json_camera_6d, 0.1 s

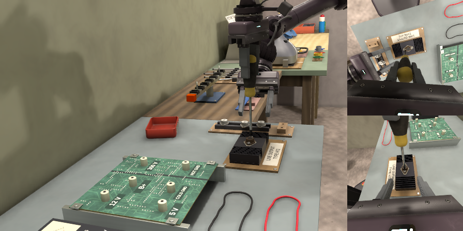R 215 -12 1011, -22 83 -52, -94 -4 34, 60. L 184 -106 917, 8 95 30, -65 27 -71, 31. Base. Camera 397, -8 -95 -30
{"right": {"position": [0.215, -0.012, 1.011], "rotation": [-0.265, -0.561, -0.784, -0.939, -0.036, 0.343], "gripper": 0.060}, "left": {"position": [0.184, -0.106, 0.917], "rotation": [0.755, 0.140, -0.641, -0.651, 0.274, -0.708], "gripper": 0.031}, "base": [0.000, 0.000, 0.000]}

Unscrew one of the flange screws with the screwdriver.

{"right": {"position": [0.215, -0.012, 1.011], "rotation": [-0.265, -0.561, -0.785, -0.939, -0.037, 0.343], "gripper": 0.060}, "left": {"position": [0.185, -0.107, 0.917], "rotation": [0.345, 0.255, -0.903, -0.935, 0.172, -0.309], "gripper": 0.000}, "base": [0.000, 0.000, 0.000]}
